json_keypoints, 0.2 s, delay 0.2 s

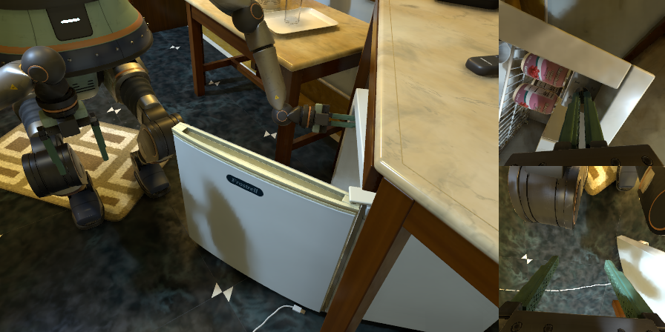R 274 -78 193, 0 0 -100, 0 100 0, 80. L 447 636 152, 68 73 2, -37 32 87, 6. Camera 941 -74 702, -62 41 -67, 53 85 2
{"right": {"points": [274.4, -77.7, 313.3, 274.4, -127.7, 193.3, 274.5, -27.7, 193.3]}, "left": {"points": [365.4, 547.7, 149.5, 442.1, 640.0, 163.1, 451.7, 631.7, 140.5]}}

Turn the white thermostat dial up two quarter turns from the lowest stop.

{"left": {"points": [366.5, 546.8, 150.4, 450.6, 632.5, 160.3, 445.4, 637.4, 141.6]}}
